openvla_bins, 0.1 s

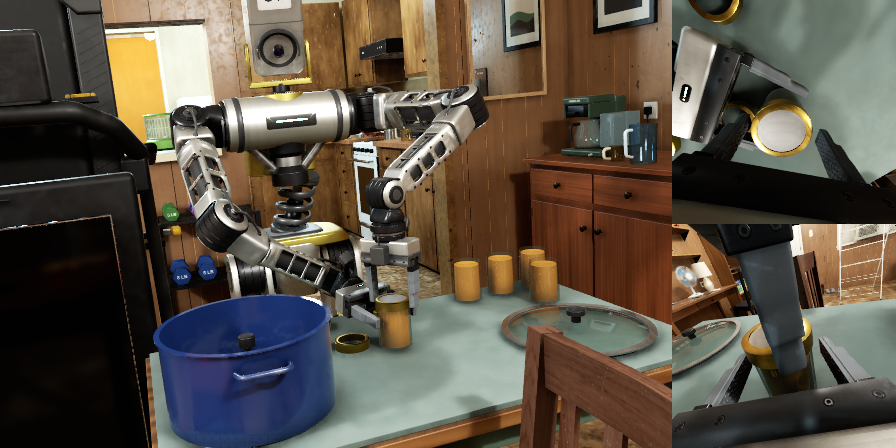R 114 181 1239, 59 27 -76, -80 18 -57, 86. L 114 146 1230, 9 98 18, 77 4 -64, 84. Base. Camera 492, -9 -98 -18

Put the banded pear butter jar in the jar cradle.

128 128 128 128 128 128 199 130 122 129 130 126 128 194 128 128 128
